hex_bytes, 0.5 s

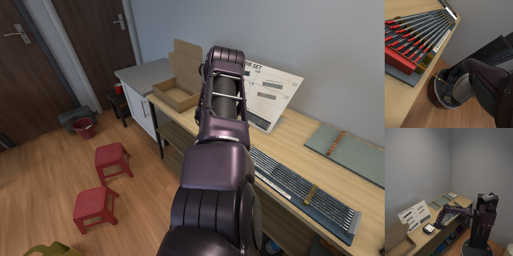R 110 555 423, -2 100 -2, 57 0 -82, 5, tips 15 27 90, 15 52 92, 5 36 62, -8 34 54, -18 33 49. Base. Head -72 42. Camera 1330, 0 67 74, 100 0 0

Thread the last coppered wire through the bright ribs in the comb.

7948A5845800800800F13800800800800800800800800800800800800800800800800800800800800
